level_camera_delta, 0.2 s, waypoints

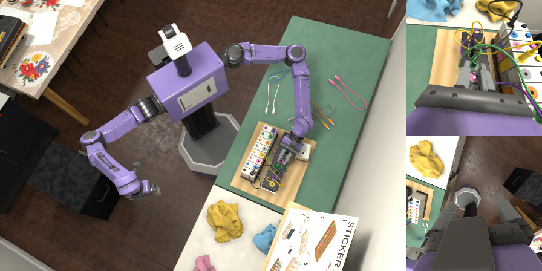R -452 1281 263, 0 100 0, -98 0 -17, 94. L 130 1585 469, -47 61 -64, -80 1 60, 22. Base. Camera 2490, -15 92 36, 99 17 0

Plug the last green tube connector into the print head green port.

R499500500500499501500 L511479517501500499500 B500500500
